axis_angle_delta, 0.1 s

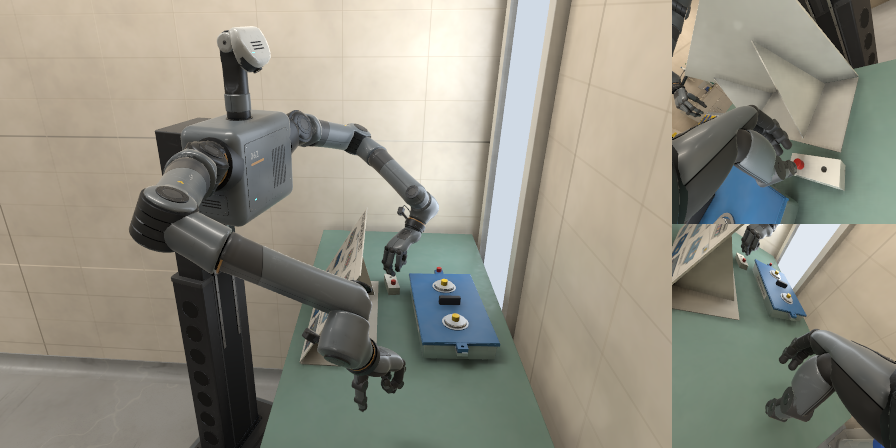R 546 -345 139, 0 1 -100, 39 92 1, 58, tips 16 9 123, 27 83 125, 6 84 124, -13 40 66. L 408 244 78, -3 -8 -100, 38 92 -8, 18, tips 17 -30 124, 25 -64 124, 6 -65 125, -13 -40 66. Base. Camera 759 -1022 810, -36 84 -40, 92 39 -1

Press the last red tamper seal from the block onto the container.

right position: 0.0 0.0 0.0; gripper: 5.8; thumb: 0.0 0.0 0.0; index: 0.0 0.0 0.0; middle: 0.0 0.0 0.0; ring: 0.0 0.0 0.0
left position: 0.0 0.0 -0.8; gripper: 3.4; thumb: 0.0 0.8 0.0; index: 0.1 -0.8 0.0; middle: 0.0 -0.6 0.0; ring: 0.0 0.0 0.1
base: 0.0 0.0 0.0
